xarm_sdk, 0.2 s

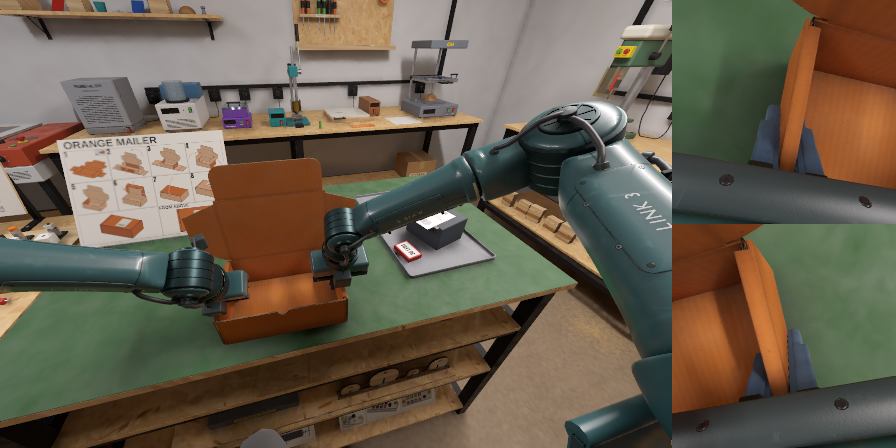R 498 -119 23, 30 -3 -95, -6 -100 1, 9. L 513 116 25, 50 -3 -87, -5 -100 0, 9. Base. Camera 113 -22 471, 79 -20 -58, -24 -97 0
right.set_servo_cartesian([498.3, -118.8, 23.3, 179.4, -17.6, -3.1])
right.set_gripper_position(70)
left.set_servo_cartesian([512.6, 115.9, 25.5, 179.9, -30.0, -2.7])
left.set_gripper_position(70)
base.move(0.0, 0.0, 0.0)

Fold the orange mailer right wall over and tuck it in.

right.set_servo_cartesian([499.3, -117.4, 20.0, 179.8, -25.6, -3.8])
right.set_gripper_position(62)
left.set_servo_cartesian([511.9, 116.9, 18.4, 180.2, -30.4, -3.4])
left.set_gripper_position(0)
base.move(-0.1, -0.1, 0.0)
